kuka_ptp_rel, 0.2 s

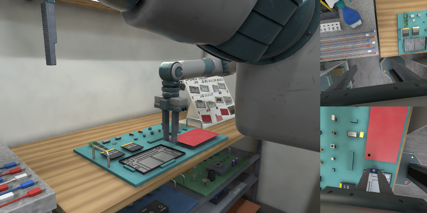R joints 78 38 -92 124 76 -88 -2, 475 -144 53, 0 0 -100, -100 3 0, 30. L joints 123 67 -95 122 -66 104 -122, 439 366 350, 0 0 -100, 0 -100 0, 128. Torso joints 697. Base. Camera -35 497 345, 65 -74 -20, -75 -66 0

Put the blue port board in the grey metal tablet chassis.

R: PTP_REL {A1 -0.28, A2 -1.51, A3 -1.36, A4 -0.11, A5 -1.07, A6 0.79, A7 1.67}
R: GRIP(28.2)
L: PTP_REL {A1 0.09, A2 -0.05, A3 0.05, A4 -0.02, A5 0.10, A6 0.07, A7 0.06}
